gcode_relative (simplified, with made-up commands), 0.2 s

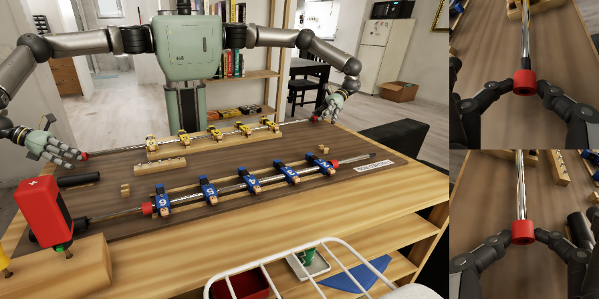R 458 -468 47, 21 84 -50, 93 -1 37, 22, tips 0 -22 144, 23 78 145, 0 18 146, -23 78 145. L 462 463 47, 17 -85 -50, -93 3 -37, 22, tips 0 22 145, 23 -78 145, 0 -18 146, -23 -87 141. Base. Camera 1250 -247 424, -83 29 -47, 34 94 -2

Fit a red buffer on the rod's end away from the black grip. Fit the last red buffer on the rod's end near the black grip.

T1 G91 G1 X-0.2 Y15.5 Z-0.2 A0.0 B0.0 C0.0 S7.1
T2 G91 G1 X-0.4 Y-15.6 Z0.0 A0.0 B0.0 C0.0 S7.7
